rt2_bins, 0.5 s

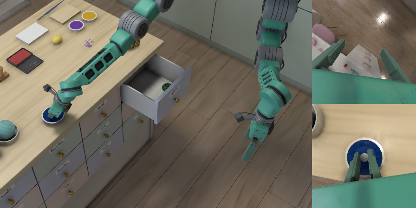R 683 -397 212, 17 -47 -87, -94 -34 0, 20. L 475 406 433, 22 -10 -97, -91 -37 -17, 104. Base. Camera 1396 652 1694, -53 -37 -76, -59 80 2

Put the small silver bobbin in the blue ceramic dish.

0 128 128 126 128 128 128 171 128 128 128 128 128 128 0 128 128 128
